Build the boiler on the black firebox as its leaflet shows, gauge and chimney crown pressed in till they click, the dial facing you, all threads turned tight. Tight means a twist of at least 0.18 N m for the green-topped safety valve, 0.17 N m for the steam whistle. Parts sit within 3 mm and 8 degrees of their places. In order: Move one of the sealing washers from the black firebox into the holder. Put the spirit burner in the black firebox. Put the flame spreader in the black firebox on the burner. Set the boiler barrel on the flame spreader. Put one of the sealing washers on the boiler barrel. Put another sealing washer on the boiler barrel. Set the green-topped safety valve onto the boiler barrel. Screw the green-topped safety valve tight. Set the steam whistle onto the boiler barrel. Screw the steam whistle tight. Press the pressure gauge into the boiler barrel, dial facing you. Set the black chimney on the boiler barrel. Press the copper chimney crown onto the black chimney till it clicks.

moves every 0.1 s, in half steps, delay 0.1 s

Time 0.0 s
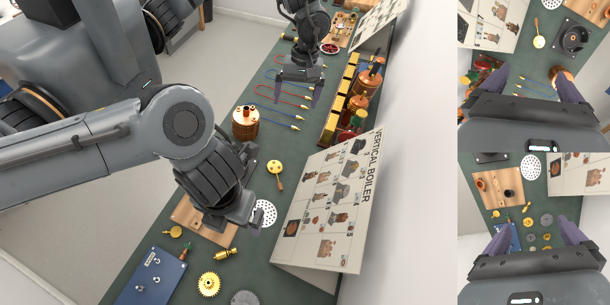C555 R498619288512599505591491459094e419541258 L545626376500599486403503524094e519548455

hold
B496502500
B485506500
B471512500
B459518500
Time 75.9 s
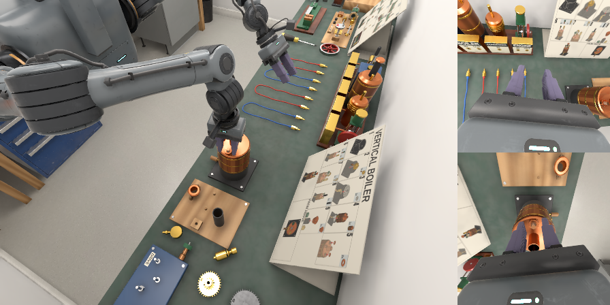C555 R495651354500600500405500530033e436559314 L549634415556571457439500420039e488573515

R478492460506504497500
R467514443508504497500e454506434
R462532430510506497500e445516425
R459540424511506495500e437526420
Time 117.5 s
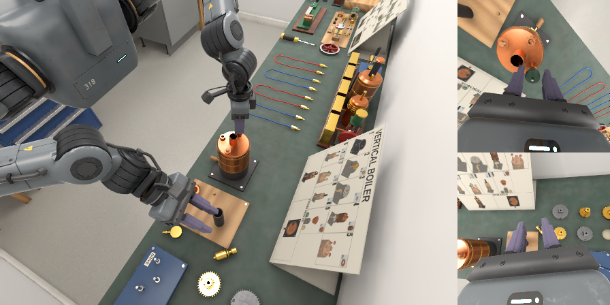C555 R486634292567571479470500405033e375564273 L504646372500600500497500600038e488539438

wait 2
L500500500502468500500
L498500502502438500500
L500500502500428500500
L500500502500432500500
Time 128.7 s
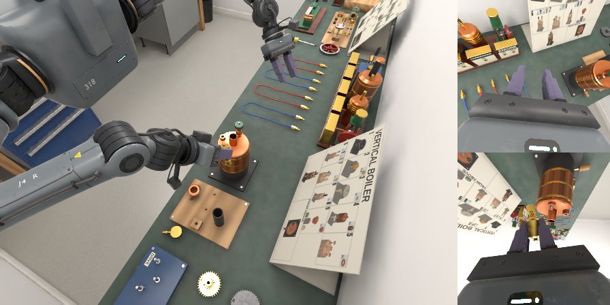C555 R495635343560567543427524564023e390587272 L548634414538571440416500446038e485577520

R505506553533536515500e527510509
R505512537523524510500
R502514520514512505500
R499510506
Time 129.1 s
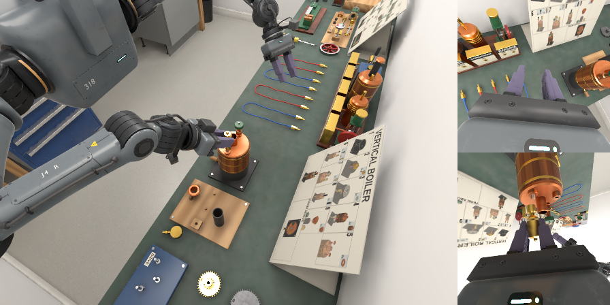C555 R496637354564564543444501583023e396590274 L548634414538571440416500446038e485577520

R500506498500502500500
R500502498
hold
hold
hold
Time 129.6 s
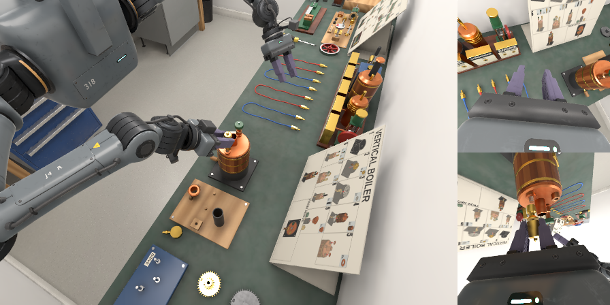C555 R496638354564564542445500583023e396592274 L548634414538571440416500446038e485577520

R500500500
R498502502500500502500
R496504502
R496506502498500502500
R498508502
R500508502
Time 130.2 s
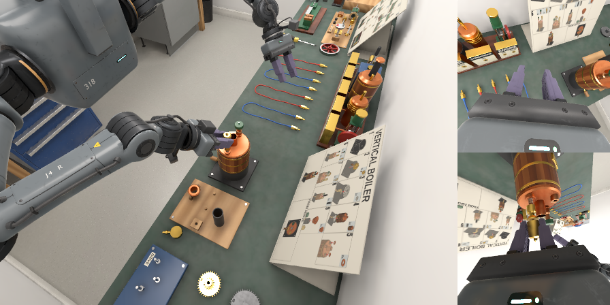C555 R495639354563565542445500583023e397591274 L548634414538571440416500446038e485577520

R500510500
R500510500
R500508500
R500506500
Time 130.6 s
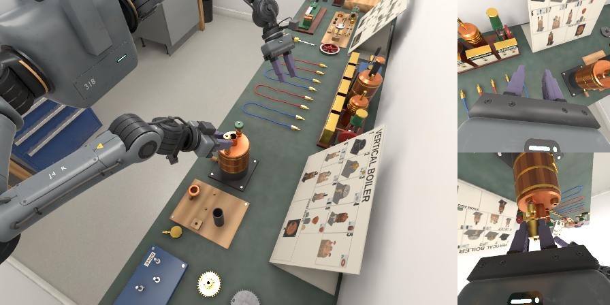C555 R495642355563566542445500583023e397593274 L548634414538571440416500446038e485577520

hold
hold
R500502502500500500511
hold
hold
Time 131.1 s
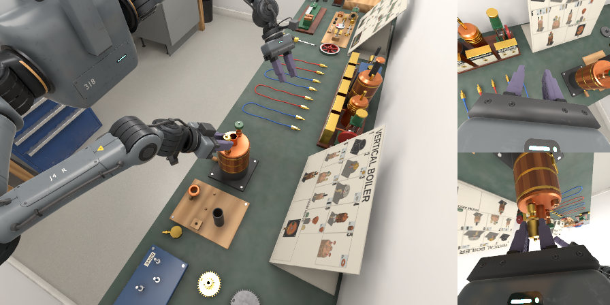C555 R495642355563565542445500584024e396593274 L548634414538571440416500446038e485577520

hold
hold
hold
R500500498498500502500
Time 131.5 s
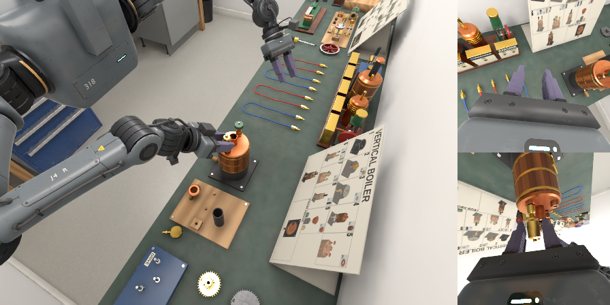C555 R495642355563565542445500583035e397593274 L548634414538571440416500446038e485577520

R500498498493500507500
R502496500488500517500
R502496502481500530500
R500496500474500542500e590426552
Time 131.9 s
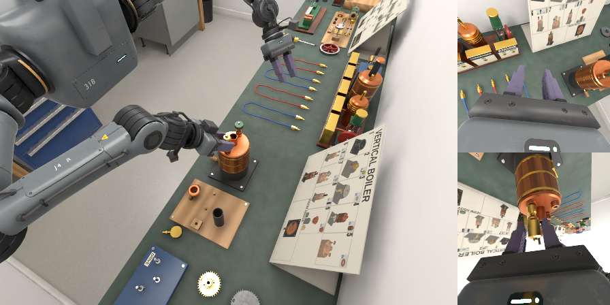C555 R495642355556574537445500583035e401590276 L548634414538571440416500446038e485577520

R500494498467500549500
R498494500463500555500e605404598
R496498502465500553500e594392617
R496498500467500549500e575400623
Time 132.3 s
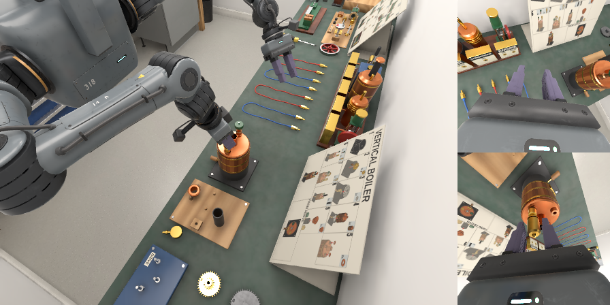C555 R495641355524596516445500583035e422572291 L548634414538571441416500446038e485577520

R498498498475500536500e552426607
R500498498484500523500e529454575
hold
hold
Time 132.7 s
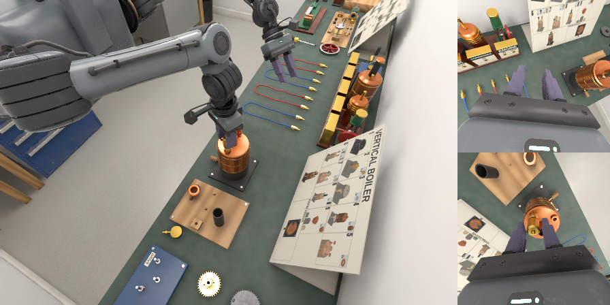C555 R495641354501600501445500583035e433556313 L548634414538571441416500446038e485577520

hold
hold
R500502502500458502500e494470520
R500502500498414502500
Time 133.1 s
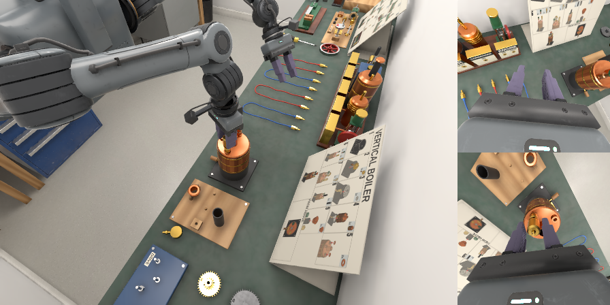C555 R494641354500600501441500581035e434555314 L548634414538571440416500446038e485577520

R500498500498400500500
R500500500500400500500
R500500500500400500500
R500500500500400500500
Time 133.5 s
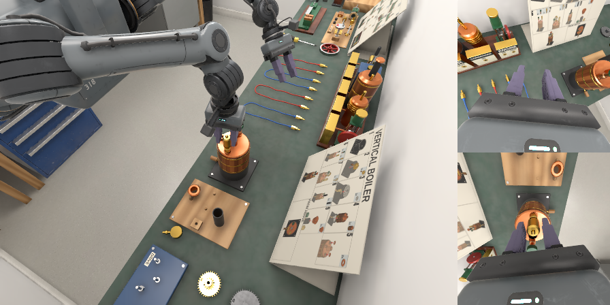C555 R494641354500600500402500519035e432549318 L548634414538571440416500446038e485577520

R500500500500400500500
R500500500500400500500e490474517
R500498500500400500500
R500500500500400500500
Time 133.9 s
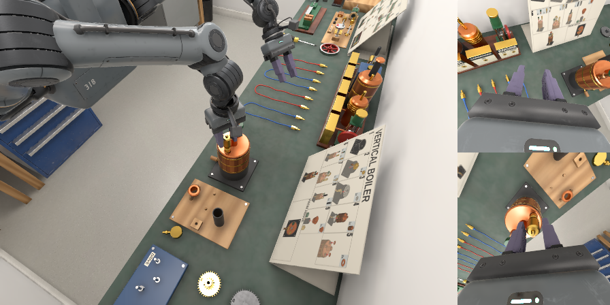C555 R494641354500600500416500445035e431544322 L548634414538571440416500446038e485577520

R500500500500400500500e492476521
R500500500500400500500
R500500500500400500500
R500500500500400500500e498494504
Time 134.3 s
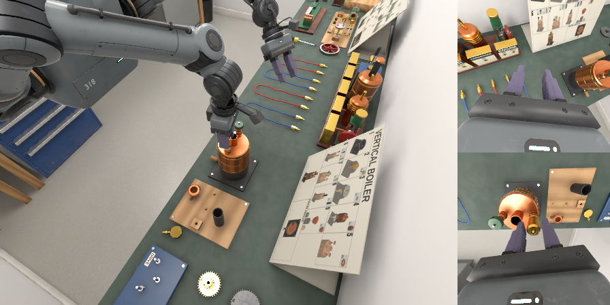C555 R494641354500600500478500402035e429539326 L548634414538571440416500446038e485577520

R500498500500400500500e501504494
R500500500500400500500
R500500500500400500500e500500500
R500500500500400500500e503506492
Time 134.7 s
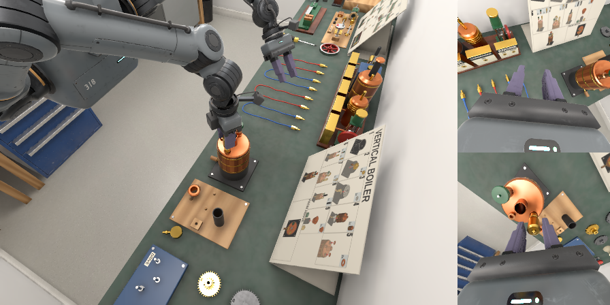C555 R494641354500600500552500415035e429537328 L548634414538571440416500446038e485577520

R500500500500400500500
R500500500500400500500e500498502
R500500500500400500500e500502500
R500500500500400500500e500502500
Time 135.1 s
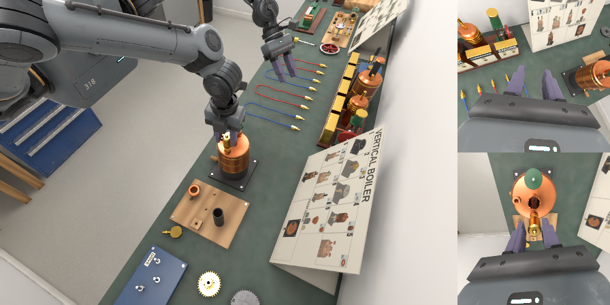C555 R494641354500600500597500474035e429537327 L548634414538571440416500446038e485577520

R500500500500400500500e502502498
R500502500500400500500
R500500500500400500500
R500500500498406500500
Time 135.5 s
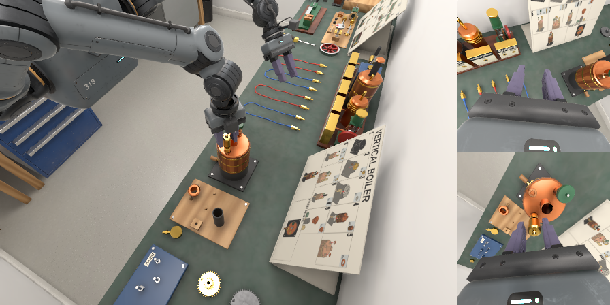C555 R494641354500600500587500549035e429537328 L548634414538571440416500446038e485577520

R500500500500442500500
hold
R500498500500498500500
hold
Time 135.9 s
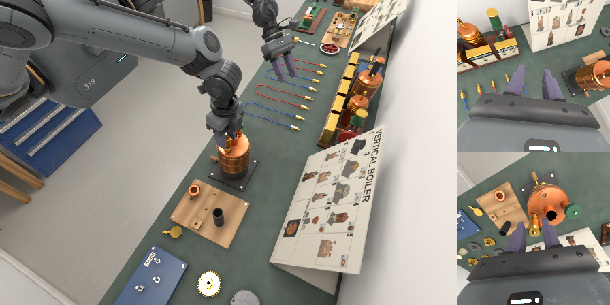C555 R494641354500600500565500576035e428534331 L548634414538571440416500446038e485577520

hold
R502500500
R502500500500500500486
hold
hold
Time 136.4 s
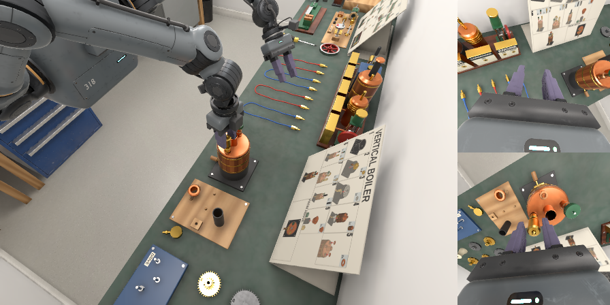C555 R495641354500600500565500576035e428534332 L548634414538571440416500446038e485577520

hold
hold
hold
R500500500500508500500
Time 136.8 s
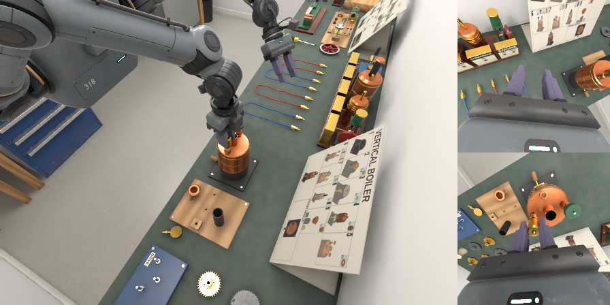C555 R495641354500600500565500576024e428534332 L548634414538571440416500446038e485577520

R500500500500544500495
R500500500500582500500
R500500500500600500500
R500500500500602500500
